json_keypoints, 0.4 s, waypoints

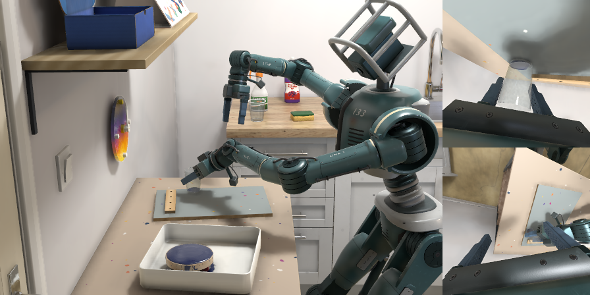R 425 -335 215, 17 20 -97, -29 94 15, 110. L 594 -212 56, 63 -52 -57, 64 77 0, 53. Base. Camera 778 1783 766, -14 -95 -29, -99 15 -2
{"right": {"points": [405.3, -358.9, 331.3, 444.5, -396.0, 206.0, 406.4, -273.4, 225.0]}, "left": {"points": [517.8, -149.4, 124.9, 616.9, -184.0, 56.3, 570.2, -240.2, 56.1]}, "base": [0.0, 0.0, 0.000]}

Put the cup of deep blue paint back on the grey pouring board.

{"right": {"points": [405.3, -358.9, 331.2, 444.5, -396.1, 205.9, 406.4, -273.5, 224.9]}, "left": {"points": [516.9, -149.8, 124.0, 621.0, -177.8, 55.4, 565.3, -246.0, 55.2]}, "base": [0.1, 0.1, 0.000]}
